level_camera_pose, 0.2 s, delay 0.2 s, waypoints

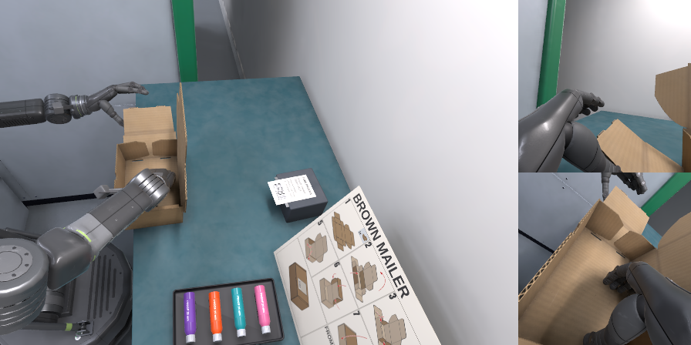R -205 794 509, 1 100 2, -12 -2 99, 80, tips 16 -1 124, 21 94 125, 4 94 126, -13 95 122, -28 95 107. L -313 730 787, 90 41 -16, -41 64 -65, 96, tips 14 15 122, 21 -106 124, 4 -107 125, -13 -107 121, -28 -103 103. Base. Camera 1671, 7 79 61, 100 -9 0
R449699377501600502488498599080t500500500i500500500m500500500r500500500l500500500 L422683447590541484459564435096t500500500i500500500m500500500r500500500l500500500 B500500500

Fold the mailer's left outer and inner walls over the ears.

R448701377500600501487499599079t499503500i500499500m500504501l500499501 L433666438571567478438545436095t500495501i500499500m500499500l499499499 B500499500
